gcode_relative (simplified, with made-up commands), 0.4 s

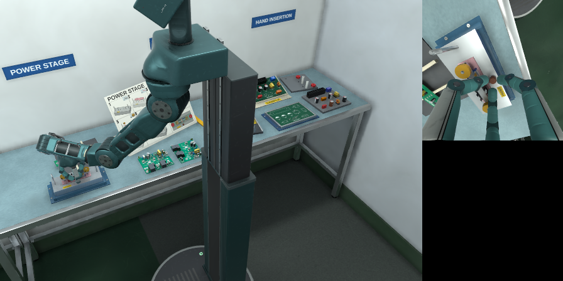R 401 -363 76, 0 0 -100, 80 60 0, 20, tips 0 -18 152, 16 9 152, -16 9 152. Base. Camera 350 872 1145, -33 -71 -62, -90 43 -1

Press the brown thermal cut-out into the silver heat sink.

G91 G1 X-0.3 Y0.4 Z-11.3 A0.0 B0.0 C0.0 S19.4
